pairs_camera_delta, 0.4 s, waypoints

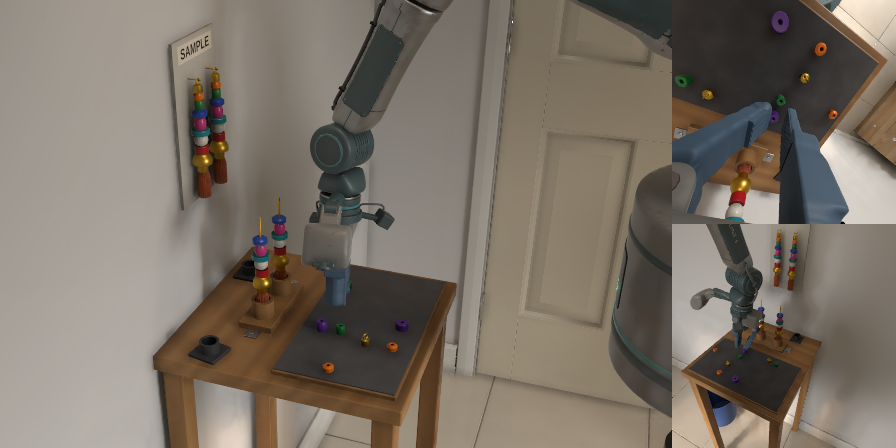R 0 116 1378, -4 94 33, -14 32 -94, 17. Base. Camera 1609, 1 -89 -45

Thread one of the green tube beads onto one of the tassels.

position x=+6 y=+58 z=+19 rotation rx=-0.1 ry=+4.6 rz=+2.3 | base forward=+0 left=+0 turn_left=+0.0
